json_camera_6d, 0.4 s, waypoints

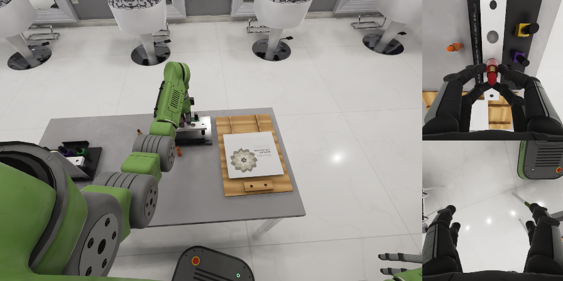R 571 373 572, 0 56 83, -96 -22 15, 126, tips 18 -74 147, 18 74 147, -18 74 147, -18 -74 147. L -116 -89 909, 1 56 83, -7 -83 56, 16, tips 18 15 146, 18 -17 146, -18 -7 146, -18 4 146. Base. Head 16 56. Camera 833, 0 -55 -83
{"right": {"position": [0.571, 0.373, 0.572], "rotation": [-0.271, 0.801, -0.533, -0.962, -0.223, 0.154], "gripper": 0.126, "thumb": [0.018, -0.074, 0.147], "index": [0.018, 0.074, 0.147], "middle": [-0.018, 0.074, 0.147], "ring": [-0.018, -0.074, 0.147]}, "left": {"position": [-0.116, -0.089, 0.909], "rotation": [-0.998, 0.061, -0.027, -0.066, -0.828, 0.557], "gripper": 0.016, "thumb": [0.018, 0.015, 0.146], "index": [0.018, -0.017, 0.146], "middle": [-0.018, -0.007, 0.146], "ring": [-0.018, 0.004, 0.146]}, "base": [0.000, 0.000, 0.000], "head": [0.285, 0.981]}

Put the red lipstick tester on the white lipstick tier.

{"right": {"position": [0.571, 0.373, 0.572], "rotation": [-0.281, 0.798, -0.533, -0.960, -0.234, 0.156], "gripper": 0.126, "thumb": [0.018, -0.074, 0.147], "index": [0.018, 0.074, 0.147], "middle": [-0.018, 0.074, 0.147], "ring": [-0.018, -0.074, 0.147]}, "left": {"position": [-0.116, -0.082, 0.919], "rotation": [-0.998, 0.057, -0.041, -0.070, -0.828, 0.557], "gripper": 0.001, "thumb": [0.018, 0.007, 0.143], "index": [0.018, -0.005, 0.141], "middle": [-0.018, 0.005, 0.140], "ring": [-0.018, -0.008, 0.140]}, "base": [0.000, 0.000, 0.001], "head": [0.284, 0.981]}
